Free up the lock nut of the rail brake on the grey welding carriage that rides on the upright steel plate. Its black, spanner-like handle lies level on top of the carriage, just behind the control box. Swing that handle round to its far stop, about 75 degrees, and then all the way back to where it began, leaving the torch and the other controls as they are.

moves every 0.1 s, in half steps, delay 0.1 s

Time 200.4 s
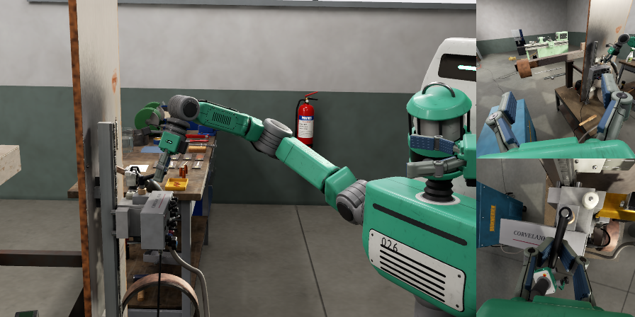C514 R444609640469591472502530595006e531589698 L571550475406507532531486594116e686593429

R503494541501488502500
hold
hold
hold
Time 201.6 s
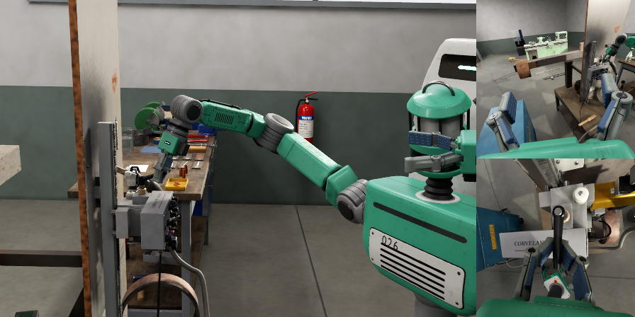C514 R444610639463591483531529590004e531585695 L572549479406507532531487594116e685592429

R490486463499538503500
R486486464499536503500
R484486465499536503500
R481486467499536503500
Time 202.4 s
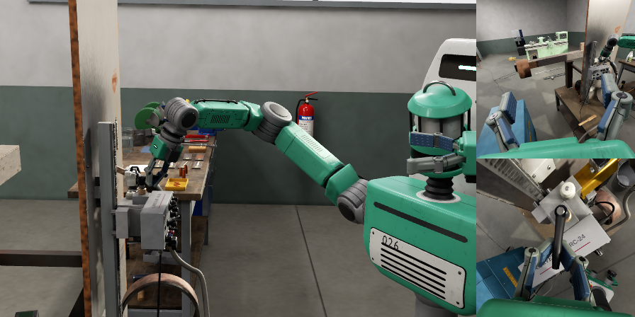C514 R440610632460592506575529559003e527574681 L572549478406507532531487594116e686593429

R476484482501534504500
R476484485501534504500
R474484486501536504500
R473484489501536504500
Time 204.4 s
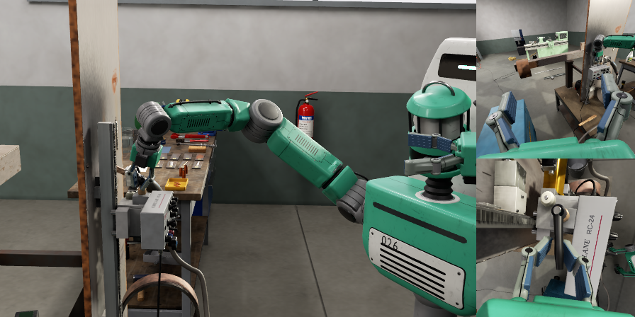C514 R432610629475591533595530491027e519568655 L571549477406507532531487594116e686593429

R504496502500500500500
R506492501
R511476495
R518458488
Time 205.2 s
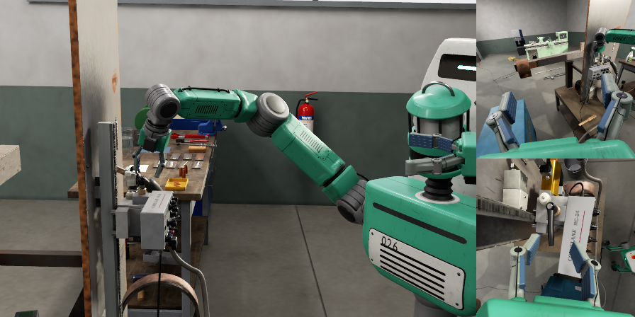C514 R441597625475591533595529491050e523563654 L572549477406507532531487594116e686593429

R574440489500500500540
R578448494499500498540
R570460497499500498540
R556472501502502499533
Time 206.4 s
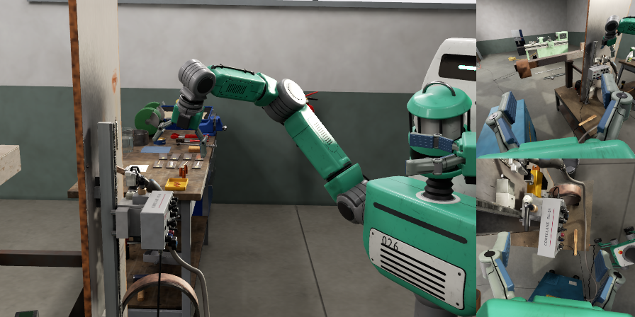C514 R462582622475591533595529491115e535554661 L572549477406507532531487594116e686593429

hold
hold
hold
hold
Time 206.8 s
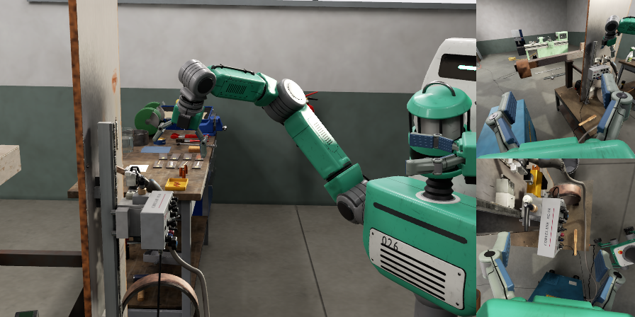C514 R462582622475591533595529491115e535554661 L572549477406507532531487594116e686593429

hold
hold
hold
hold
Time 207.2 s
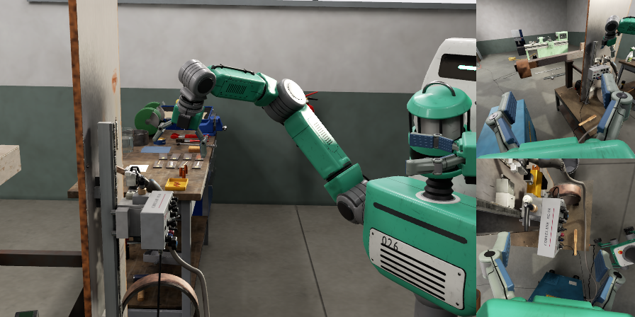C514 R462582622475591533595529491115e535554661 L572549477406507532531487594116e686593429

hold
hold
hold
hold
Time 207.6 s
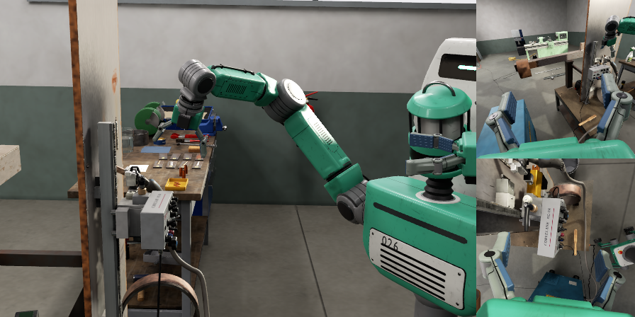C514 R462582622475591533595529491115e535554661 L572549477406507532531487594116e686593429

hold
hold
hold
hold
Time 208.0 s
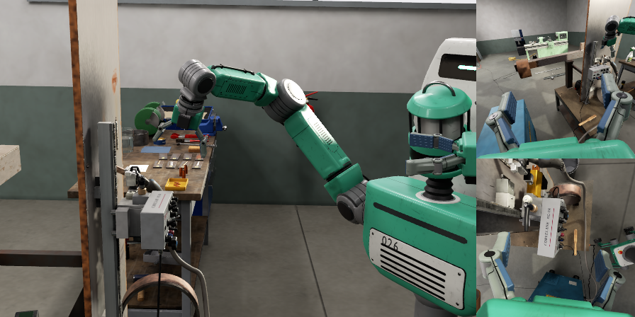C514 R462582622475591533595529491115e535554661 L572549477406507532531487594116e686593429

done
